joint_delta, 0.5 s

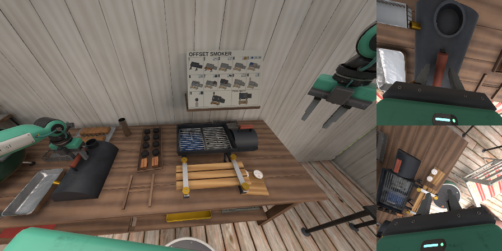R joints 120 65 -92 112 -69 108 -89, 475 -347 436, 0 -1 -100, -65 -76 1, 42. L joints 96 89 -110 100 -92 76 -159, 454 599 131, 0 0 -100, 17 -99 0, 48. Torso joints 636. Base. Head 6 41. Camera 138 10 675, 75 8 -66, 10 -99 0

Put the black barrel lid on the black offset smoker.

L499499500499501500500452 B500500500 E500500
